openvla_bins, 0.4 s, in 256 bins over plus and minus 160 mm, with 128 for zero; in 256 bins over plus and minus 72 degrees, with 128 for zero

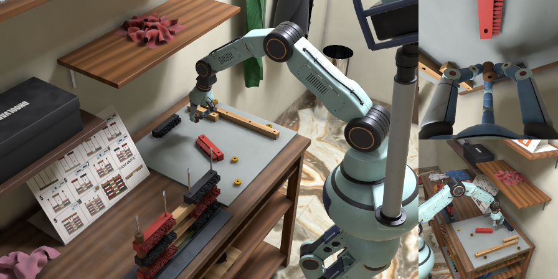R -51 -94 2038, -20 68 70, -98 -13 -15, 21, tips 0 -18 146, 18 10 147, -15 9 146. Base. Camera 1289, -1 -79 -61

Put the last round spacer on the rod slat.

136 148 46 128 122 123 11 128 128 128 128 128 128 128 128 128 128 128 128
